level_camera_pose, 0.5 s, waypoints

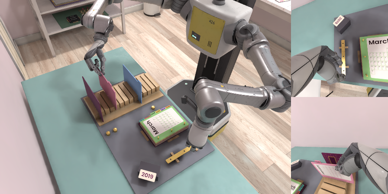R -198 677 751, 38 71 -60, -84 0 -54, 0, tips 18 45 133, 18 57 135, 7 47 75, -11 44 66. L 203 759 471, 24 83 50, 34 -56 76, 32, tips 15 -27 134, 25 -75 135, 7 -75 135, -11 -44 71. Base. Camera 853, 0 75 67, 100 -1 0
R451669438538571440416500446000t500500500i500500500m500500500r500500500 L551690368524583550534444576032t500500500i500500500m500500500r500500500 B500500500

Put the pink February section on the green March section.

R455640436540566436413507452000t506541475i509459472m500501494r500502495 Lm500499500
